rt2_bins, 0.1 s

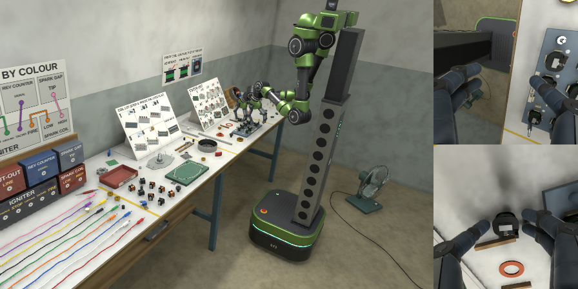R 521 -52 21, 0 0 -100, -98 20 0, 43, tips 0 -31 145, 12 30 146, -12 30 147. L 310 113 111, -34 -1 -94, 94 2 -34, 66, tips 0 42 146, 12 -41 147, -12 -41 147. Base. Camera -439 2006 914, 43 -78 -45, -85 -52 9

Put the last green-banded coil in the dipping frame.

0 128 128 128 128 128 127 202 128 133 128 128 124 128 128 123 128 128 128 128 128 128 127 121 128 128 128 128 128 128 128 128 128 128 128 128
